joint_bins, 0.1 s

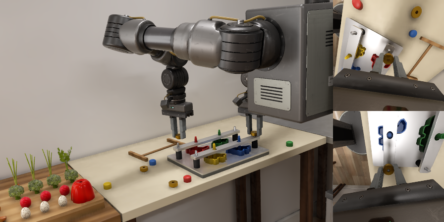R joints 94 10 -112 124 -70 -9 -82, 371 -92 920, 0 0 -100, 97 26 0, 29. L joints 99 24 -114 110 -68 1 99, 481 176 947, 0 0 -100, 97 26 0, 27. Torso joints 789. Base. Camera -558 850 1347, 83 -50 -24, -53 -84 -8

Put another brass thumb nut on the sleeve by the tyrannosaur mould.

128 128 128 128 128 128 128 43 127 130 127 129 128 127 127 43 128 128 128 128
